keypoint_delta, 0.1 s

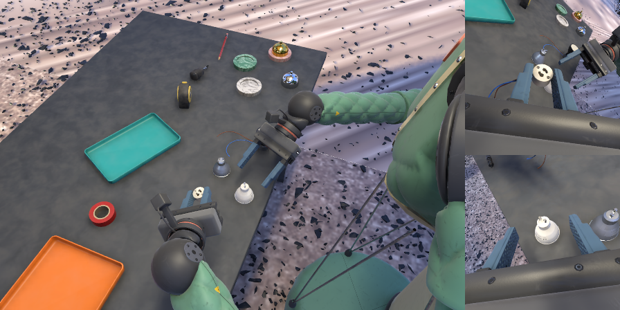R 57 744 558, -62 52 -59, -69 0 72, 74. L -69 658 434, 8 39 92, 95 -31 5, 27. Camera 816, 0 77 64, 100 0 0

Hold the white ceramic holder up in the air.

R500500500 L493486502480503500533488503
